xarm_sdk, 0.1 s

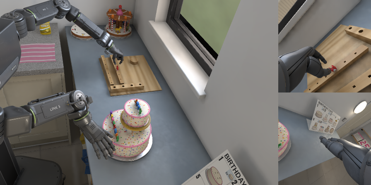R 545 -178 1131, 0 0 -100, 90 -43 0, 26, tips 58 74 72, 27 109 92, 5 116 97, -17 109 93, -38 93 80. L 491 579 972, 0 0 -100, -91 -41 0, 9, tips 13 -24 105, 13 -55 105, 5 -37 62, -8 -34 55, -18 -33 50. Base. Camera 678 -719 1909, -1 75 -67, 98 12 12
right.set_servo_cartesian([545.2, -178.2, 1130.8, 180.0, 0.2, 64.8])
right.set_gripper_position(277)
right.move_thumb(57.6, 73.7, 72.4)
right.move_index(26.9, 108.7, 92.0)
right.move_middle(4.6, 116.4, 96.9)
right.move_ring(-17.1, 109.4, 92.9)
right.move_little(-38.5, 92.8, 80.5)
left.set_servo_cartesian([491.1, 578.7, 972.3, 179.8, 0.0, -66.0])
left.set_gripper_position(100)
left.move_thumb(12.8, -23.9, 104.6)
left.move_index(12.6, -55.3, 105.4)
left.move_middle(5.2, -36.7, 62.3)
left.move_ring(-8.5, -34.0, 55.1)
left.move_little(-18.2, -32.9, 49.8)
base.move(0.0, 0.0, 0.0)

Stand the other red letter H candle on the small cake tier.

right.set_servo_cartesian([545.3, -178.1, 1130.8, 180.0, 0.2, 64.8])
right.set_gripper_position(278)
right.move_index(26.8, 108.7, 92.1)
right.move_middle(4.4, 115.6, 97.6)
right.move_ring(-17.0, 109.4, 93.1)
right.move_little(-38.5, 92.3, 80.5)
left.set_servo_cartesian([491.3, 578.3, 944.2, 179.8, 0.0, -65.3])
left.set_gripper_position(10)
left.move_thumb(12.8, -28.8, 103.1)
left.move_index(13.6, -49.7, 104.3)
left.move_middle(4.8, -36.2, 61.8)
left.move_ring(-8.5, -34.1, 54.7)
left.move_little(-17.2, -32.9, 48.8)
base.move(0.0, -0.1, 0.0)
